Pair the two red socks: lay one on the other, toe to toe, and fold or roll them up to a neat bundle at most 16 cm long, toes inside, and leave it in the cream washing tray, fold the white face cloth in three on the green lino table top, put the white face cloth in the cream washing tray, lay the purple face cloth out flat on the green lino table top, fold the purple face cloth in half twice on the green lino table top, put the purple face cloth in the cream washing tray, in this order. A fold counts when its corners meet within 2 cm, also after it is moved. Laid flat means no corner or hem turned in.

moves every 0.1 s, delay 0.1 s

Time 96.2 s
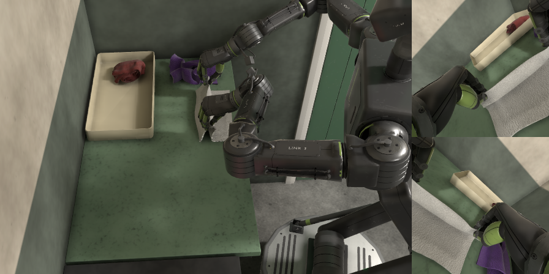C547 R496755552475597496404474486000t515533624i522548625m503547625r488546622l472549609e597698593 L497754504474597503596526492000t515467624i521453625m505454625r488453622l472451609e518705426

Re504517499
Re503518498
Re503518498
Re503519497
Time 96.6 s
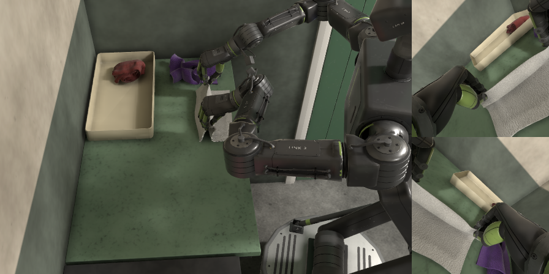C547 R496755552475597496404475486000t515533624i522548625m503547625r488546622l472549609e598705593 L497754504474597503596526492000t515467624i521453625m505454625r488453622l472451609e518705426

Re502519496
Re502518496
Re502519495
Re502521494
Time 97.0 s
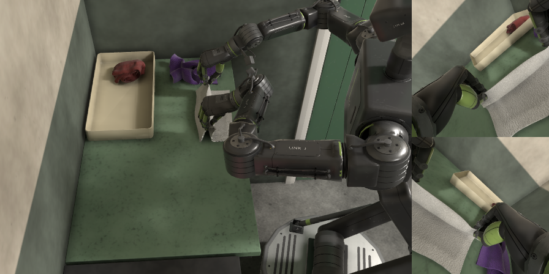C547 R496755552475597496404474485000t515533624i522548625m503547625r488546622l472549609e600713592 L497754504474597503596526492000t515467624i521453625m505454625r488453622l472451609e518705426

R500499499e501518494
Re501511496
hold
R501499499
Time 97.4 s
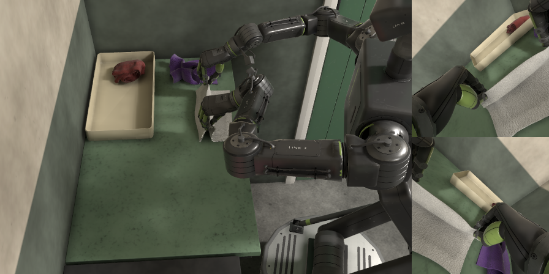C547 R495755552475597496404474485000t515533624i522548625m503547625r488546622l472549609e600720589 L497754504474597503596526492000t515467624i521453625m505454625r488453622l472451609e518705426

hold
hold
R505499498500500502500 L506500498500500502500
R511500498499500504500 L511500498500500504500
R520502499499500506500 L520501498500499506500
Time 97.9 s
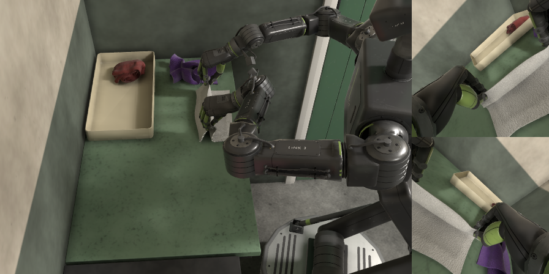C547 R497755552473596496405472485000t515533624i522548625m503547625r488546622l472549609e601720590 L499755503473596502596528492000t515467624i521453625m505454625r488453622l472451609e519706426

R526503498499500507500 L527503498501499507500
R528505498499500508500 L529505498501500508500e505507514
R527506497499499508500 L528506498501500508500e505507514
R522509497499499506500 L522509498500500506500
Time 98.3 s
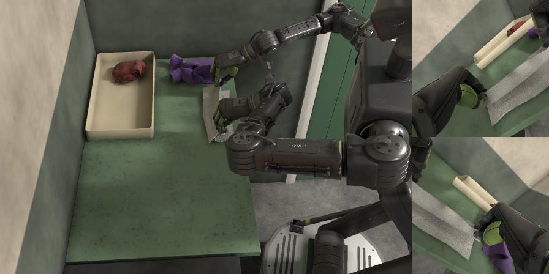C547 R507757552462592495409462486000t515533624i522548625m503547625r488546622l472549609e614718592 L509756503462593503592538493000t515467624i521453625m505454625r488453622l472451609e520708430

R516511498499499503500 L516512498500499504500e507517509
R511513498 L511514499e507522503
R507514499 L507514499500500500500e506518501
R505511499 L505510499e505513501
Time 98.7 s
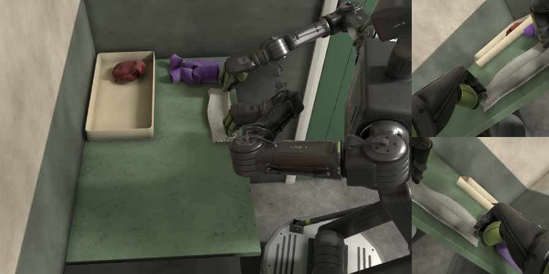C547 R513762551459591493410458486000t515533624i522548625m503547625r488546622l472549609e622717593 L515762503458591503590542494000t515467624i521453625m505453625r488453622l472451609e523715433

R504506499 L504506500e504511500
R502503499 L503504499
L501503499
L499503499
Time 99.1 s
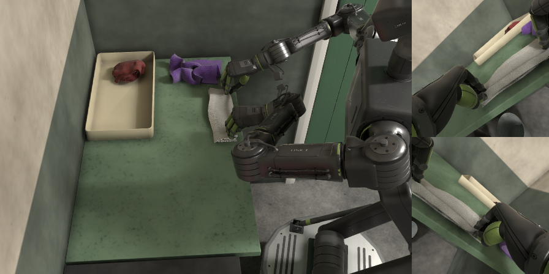C547 R514765551459591493410458486000t515533624i522548625m503547625r488546622l472549609e623718592 L517764503458591503590542494000t515467624i521452625m505453626r488453622l472451609e524719433

hold
hold
R501499499
Rt505537482i497479489m502490494r500501500l500501500 Lt505462481i498520489m500510493r500499500l500499501
R502499499t503524490i499494497m501502498r499508501l498508502 L501499499t502476490i499506497m499498498r499492501l498491502
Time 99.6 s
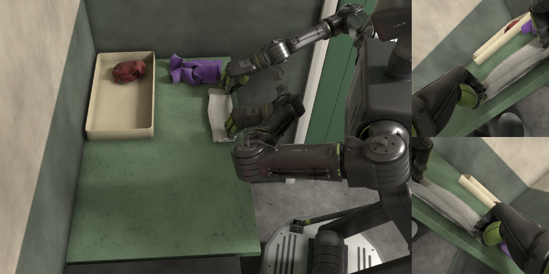C547 R514765551459591493410458486000t515533624i522548625m503547625r488546622l472549609e623718592 L516765503458591503590542494000t515467624i521452625m505453626r488453622l472451609e524720433

Rt500498499i500516502m500517501r498528503l497522502 L502499499t500502499i501484502m499480501r498472503l498477502
R502498500500500501500t500481501i500531501m499535502r499535501l500529501 L503498499t500520501i500468502m499470501r498467500l500470500
R502497500t499475501i499528500m500529500r500524498l501522499 L503497499t500526501i500473500m500474500r500474499e502506499
R502496499t499479501i499519499m501517499r502510497 L502496499t500521501i500481498r502489497
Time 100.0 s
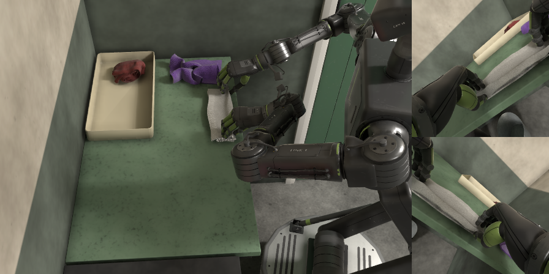C547 R515765552458591493411458486030t515525624i522569627m503572627r486576624l470573611e623718593 L517765503458591503590542494029t515475624i521431627m504430626r486425624l470426611e525720433

R502495498t500492500i500508499m500505498r501503498l502507498 L501496498t500508500i500493498m500492499r502496499l502494499
R502494499t500499500 L501495498t500501500m500496500r501499499
R501494499i500501500 L502494499
R501493499 L502493499
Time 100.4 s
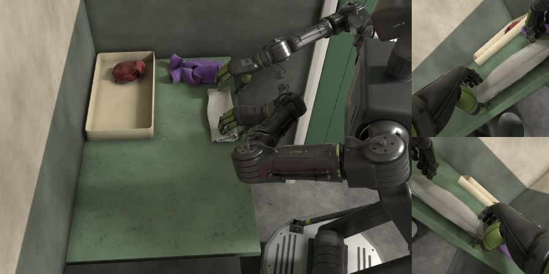C547 R515763552458591493411458486055t515512624i521582626m504582625r487581621l472583609e624717593 L517763503458591503590542494054t515488625i521419625m504419625r488418622l473417610e525721433

R502491499 L502491499
R503487499m500499500 L502487499
R503485499 L502485499e496486504
R501490498501498499500 L502490499499502500500e495485502
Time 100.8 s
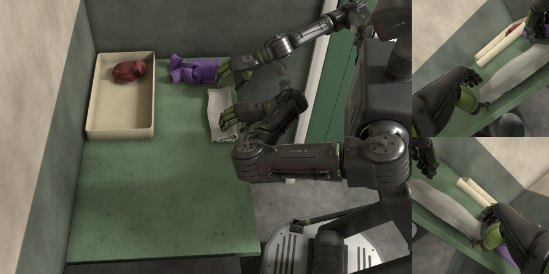C547 R516759552458591493411458486054t515512624i521581626m504582625r487582621l473583609e624714594 L518759503458591503590542494054t515488625i521419625m504419625r488418621l473417609e524720433

R499496498502495498500 L500496500499506499500e495490496
R498499498503490498500 L498499500498510497500e494492489
R497499497503487497500 L497499500497513496500
R497498497504486497500 L497499500496515496500e494495481
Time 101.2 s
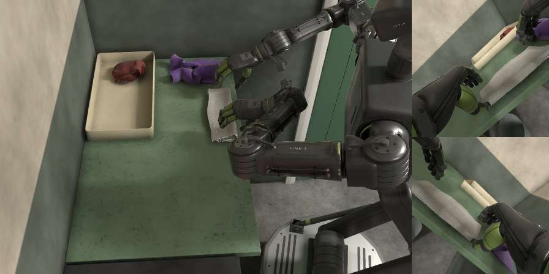C547 R515758551461592492412461475054t515512624i521581626m504581625r487582621l473584609e623711595 L518757503461592505590539482054t515488625i521419625m504419625r488418621l473417609e522714431

R497498497504485496500 L496499500496516497500
R497498497504485496500 L496498501497516496500
R497498496504485497500 L496498501497515496500
R497499496504484497500 L496498501497516496500
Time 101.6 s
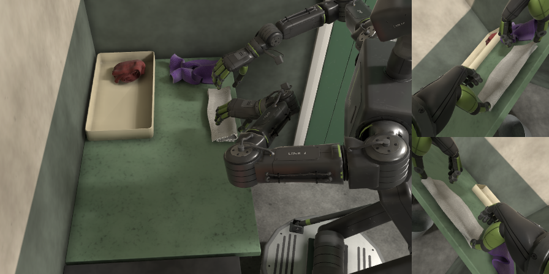C547 R514758550469594490417468454054t515512624i521581626m504581625r487582621l473584609e618708595 L516757504468594508585533459054t515488625i521419625m504419625r488418621l473417609e519711423

R496498496504484496500 L497499501496516496500
R496498496504485496500 L496499500496516496500e496485484
R496498496504485496500 L496499501497516496500
R497498496504484497500 L496499501497515496500
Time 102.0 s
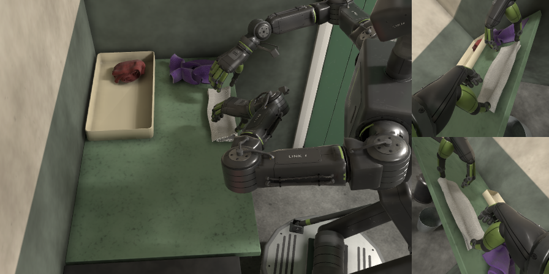C547 R512758549477597489429475434054t515512624i521581626m504581625r487582621l473584609e611710594 L514757505475596510574525438054t515488625i521419625m504419625r488418621l473417609e517706415

R497498496504484497500 L496499501496515496500
R497498496504485496500 L496498501496516496500
R497499496504485496500 L496498501497516496500
R496499496504485497500 L497498501497516496500
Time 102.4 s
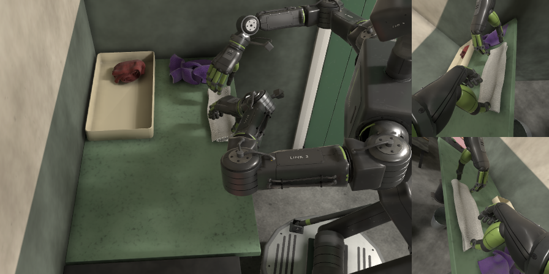C547 R511757548484598489446483418054t515512624i521581626m504581625r487582621l473584609e603713592 L513757506484598509558517420054t515488625i521419625m504419625r488418621l473417609e516701410

R496498496505485496500 L497499501496516496500
R497498495505485496500 L496499501496515496500e499483500
R497498496504485496500e475498491 L496498501497516496500e499481503
R497499496504485496500e475497490 L497498501497516496500
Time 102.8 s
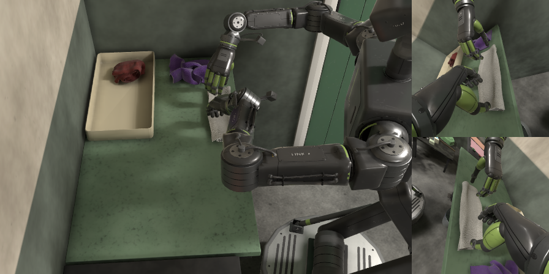C547 R509757547492599493466491406054t515512624i521581626m504581625r487582621l473584609e592715589 L511757507491599506538509408054t515488625i521419625m504419625r488418621l473417609e516695408

R496498496504485497500 L497498501496515496500
R497498495504485497500 L497499501496515496500
R497498496504487497500 L497499501497514497500
R498499497503491497500 L499498501498510498500
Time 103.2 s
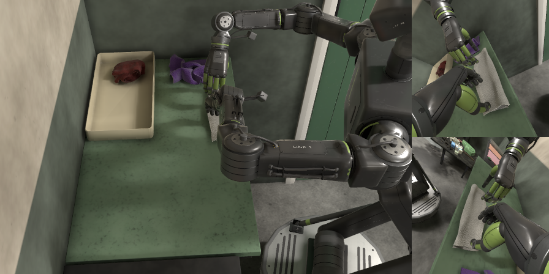C547 R508757545498600497488497401054t515512624i521581626m504581625r487582621l473584609e582714584 L510757508498600502516502401054t515488625i521419625m504419625r488418621l473417609e516688410

R500499498502494498500 L500498500499507498500
R501499498
hold
R501498499
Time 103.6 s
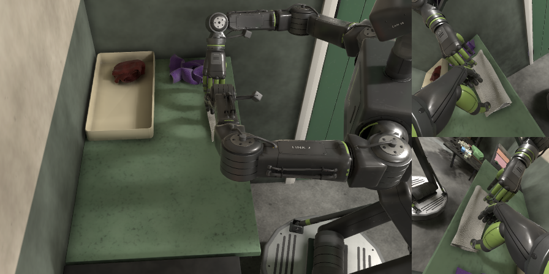C547 R507757545500600500496500400054t515512624i521581626m504581625r487582621l473584609e578713582 L509757509500600500508500400054t515488625i521419625m504419625r488418621l473417609e516690411

hold
R500500499 L501501499
R499505498500498500500 L500506501501499500500
R498511497499496500500 L499512502501498500500
R497516496498495500500 L499516503501498501500
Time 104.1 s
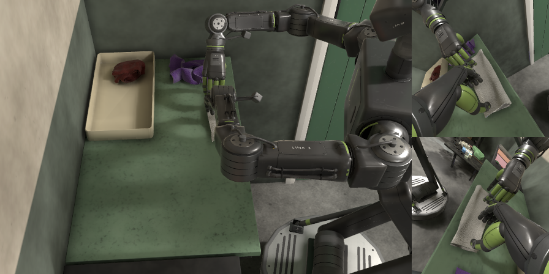C547 R507759545500600499498499400054t515512624i521581626m504581625r487582621l473584609e577714581 L509759509500600501509501400054t515488625i521419625m504419625r488418621l473417609e516691412

R497518496498496500500 L499518503502498501500
R499515498 L500516501
R500511499500499500500 L501511499e500505505
R501508499e498501498 L501508499
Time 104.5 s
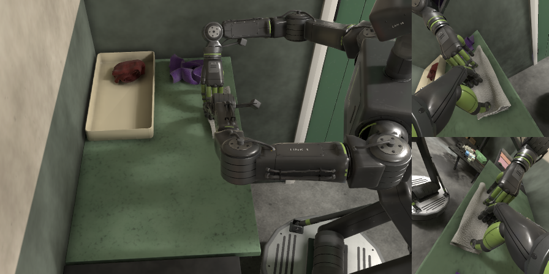C547 R505766544500600497502497400054t515512624i521581626m504581625r487582621l473584609e575717578 L508766511500600503511503401054t516488625i521419625m504419625r488418621l473417609e516695413

R501507499 L501508498
Rm501501501
Rt500502500 Li500500501
R501507500 Lt499499500m500498501
hold
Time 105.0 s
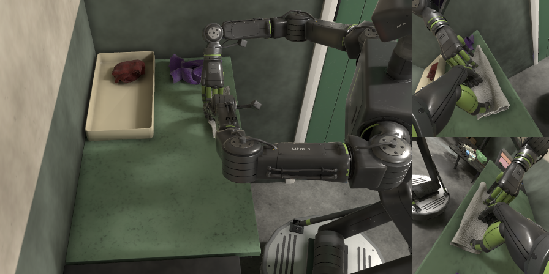C547 R505766544500600497503497400054t516511624i521581626m504581625r487582621l473584609e574717578 L508766511499600503511503401054t515488624i521419625m504420625r488418621l473417609e516695414

Rt499506500i500495500m500495500r500495500l500494500 L501507499t499494500i500505500m500504501r500505500l500504500
R501506499 Lt500495500m500505500
R501506498t499505500m500495500r500495500l500494500 L501507500i500506499m500505500r500505500
R501506498500500500500t500501500i500495500m500495500r500495500l500494500 L500507500t500499500m500506500r500505500l500504500
R501506498i500495500m500495500r500495500l500494500 L500507500t500499500i500506500r500505500
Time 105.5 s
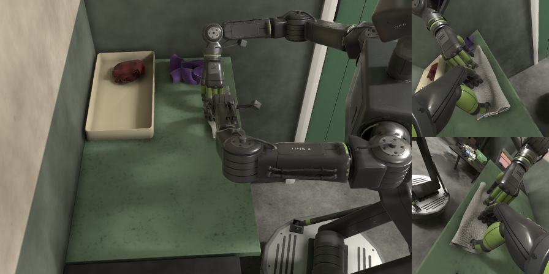C547 R505766544500600497503497400052t515511624i521579626m504578625r487577621l472578609e574717578 L508766511499600503511503401052t515489624i521421626m504422625r488423621l473420609e516695415

R501506498t500501500i500494500m500495500r500495500l500495500 L501507500m500505500r500505500l500504500
R501506498i500494500m500495500r500495500l500495500 L501507499t500498500i500505500m500506500r500505500l500504500
Ri500494500m500494500r500495500l500495500 L501507499i500506500r500505500l500504500
R501506499t499503500i500493499r500495500l500495500 L501507499i500506500m501506500r500505500l500504500
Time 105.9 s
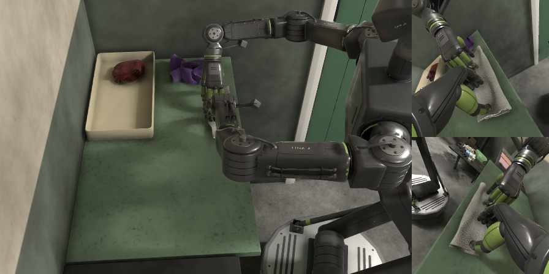C547 R505766543499600497503497400052t516508624i521576626m504574626r487571621l472571609e574717578 L508766512499600503511503401052t515493624i521425626m503426626r488429621l473425609e516695415

R501506498i500493499m500494499r500495500l500495500 L501507499t500497500i500506499m501506499r500505500l500504500
Ri500492499m500494499r500495500l500495500 L501507499i500508499m500506499r500505500l500505500
R501506499i500499500m500494500r500495500l500495500 L501507499m500506499r500505500l500505500
R501506499t499504501r500495500l500495500 L501507499m500501500r500505500l500505500
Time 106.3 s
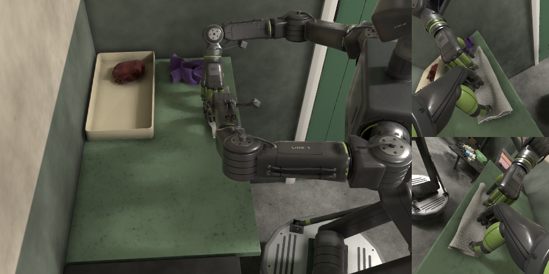C547 R505766542499600497503497400051t516505624i521573626m504570626r487565622l472564609e574717578 L508766513499600503511503401051t515496624i521430626m504430626r488435621l472430609e516696416

R501506498m500494500r500495500l500495500 L501507499i500506500r500505500l500505500
Rt500510500i500496499m500497498r500502500l500505500 Li500506500r500505500l500506500
R501506498t500520499i499492499m500496498r500504500 L501507499i500506500r500505500l500506500
R501506498t501529497i499488497m500494497 L501507500t500490501i500505499m500502500r500498500l500500499
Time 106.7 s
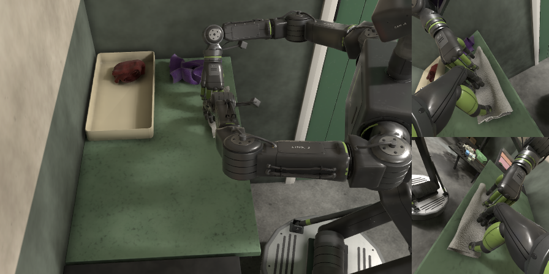C547 R505766541499600497503497400050t515504625i521571625m504568626r487560622l472560609e574717578 L508766514499600503511503401049t515496624i521432626m504431625r488441622l472437610e516696417

R502506498t501528496i499487497m500492498r500501500l501500500 Lt500480499i500510497m500504499r500497500l500499500
R502506498t502524495i500486497m500491498r500496500l500496500 L501507500t501471497i499513495m500506498
R502505498t502518496i500489498m500490499r500494500l500493500 Lt502470496i499514495m500507498r499500500l500501500
R502505498i500490498r500494500 L501506499t502475496i499513497m501508499r500504500l500504500
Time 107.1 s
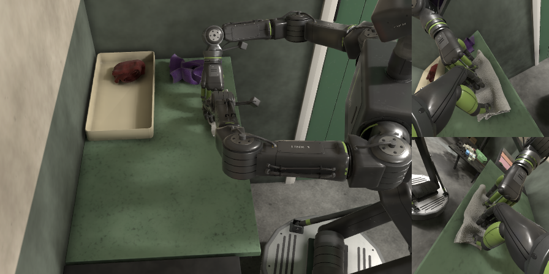C547 R505767541499600497503497400020t515527622i521561623m504563624r487563622l472564609e574718578 L508766514500600503511503401035t515487624i521439625m504434624r488440622l472438609e516696418

Rt502512498i500490498m500491499r500494500l500495500 L501506499t502482496i500510498m501508499r500505500l500505500
Rt502513497i500490498m500491498r500495500l500495500 Lt502484497i500511498m500508499r500505500l500505500
R501505501t502514496i500489497m500490497r500495500l500495500 Lt502483496i500512496m500508498r500505500l501505500
Rt502515496i499488497m501489497r500495500l501495500 L501505498t502482496i500513496m500508498r500505500l501504500
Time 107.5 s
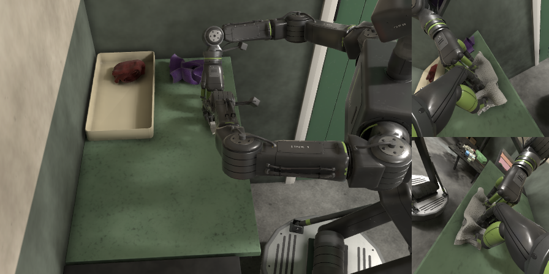C547 R505767540499600497503497400012t515531622i521557624m504559625r487555622l472557609e574718578 L508766515500600503511503401018t515475623i521444624m504440624r487444622l472443609e516696418

R501502502t502516495i499488496m501489497r500496500l501496500 L501503498t502481495i499514495m500508498r500505500l500504500
R501497502t502517495i499487496m501489497r500496500l500497500 L501498498t502481495i499515496r500504499l500503500
R501491502502500499500t502518494i499486495m500488496r500496500l500497500 L500491498498500500500t502480495i499516495m500508498r500505499l500504500
R500483502l500497500 L499484498t503482495i499516495m501509498
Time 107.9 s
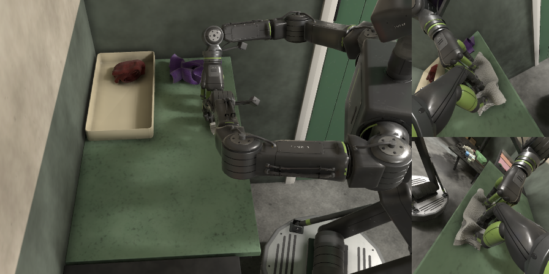C547 R505765540500600497503497400009t516532623i521556625m504556626r487550622l472551609e574717578 L508765515500600503511503401010t514470623i521446626m504444625r487449622l472448609e516695418

R500478501502501500500t501518494i499484495m500488496 L500478498499500500500t503482495i498517494m501510498
R501478500502501501500t502519494 L500478497499500499500t503481494i497517493m501510497r501503499
R501483500i499484495m501488496 L501484496t503480494i496518493m500511496
R500489501t502521493i498483494m502488495 L500490496499500500500t502478493m500511496
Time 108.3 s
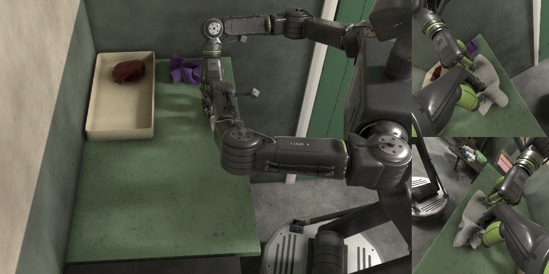C547 R505757540499600499503499400006t516532623i521555626m503553627r487548622l472549609e573714579 L507757515501600502511501401006t516470623i527450626m504447626r487451622l472451609e516691417

Rt502522493i498482494m502487495 L500494497m501511496
Ri499482493 Lt502477493m502512495
Rt502522492i501481493 L501499497
R501498501t503523492i502481493
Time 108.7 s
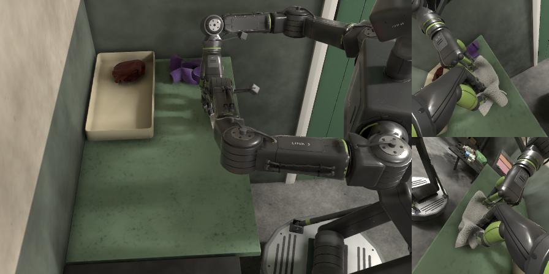C547 R505756540500600499503499400005t514533624i517554626m503552628r487548622l472549609e573714579 L507756515500600501511501401006t515469624i523449626m504448627r487452622l472451609e516691417

Lt503477492
hold
hold
Rt502525491i498483493 L501499497499499500500
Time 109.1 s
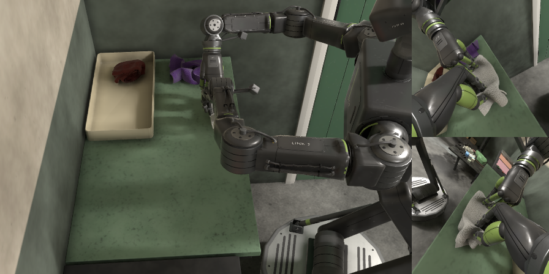C547 R505756540500600499503499400004t516532624i521552626m503551628r487547622l472549609e573714579 L507756515500600501511501401005t515469624i523448626m504448627r487452622l472451609e516690417

L500499497
R498494501 L498495497
R495489501 L496490496
R491481500 L490482496
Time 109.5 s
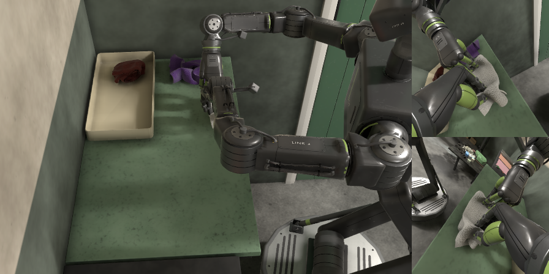C547 R504755540500600499503499400004t516532624i522552626m503551628r487547622l472549609e573713578 L506754515500600501512501401005t515469624i523448626m504448627r487452622l472451609e516690417

R486474501502501501500 L485475497499501501500e501489500
R483473505502503503500 L481474501499503503500
R483476509501505506500 L479476505499505506500
R483481515501507509500 L477481510500506509500
